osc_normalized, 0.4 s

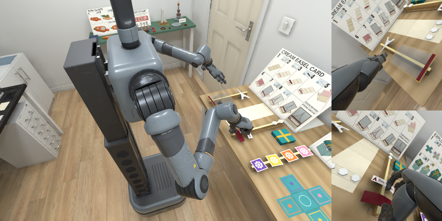R 495 -152 47, 0 0 -100, 98 -19 0, 18, tips 17 22 108, 26 70 109, 6 44 75, -13 40 67. L 509 239 94, -17 14 -98, -94 27 20, 27, tips 58 -103 74, 33 -143 96, 6 -150 105, -22 -144 97. Base. Camera 38 -568 778, 13 68 -72, 96 -26 -8

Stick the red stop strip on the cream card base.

[0.001, -0.002, -0.081, 0.001, -0.019, 0.046, 0.62, 0.000, 0.000, 0.000, 0.000, 0.000, 0.000, 0.000, 0.000, 0.000, 0.000, 0.000, 0.000, 0.000, 0.000, 0.000, 0.000, 0.000, 0.000, 0.44, 0.000, 0.000, 0.000, 0.000, 0.000, 0.000, 0.000, 0.000, 0.000, 0.000, 0.000, 0.000, 0.000, 0.000, 0.000]
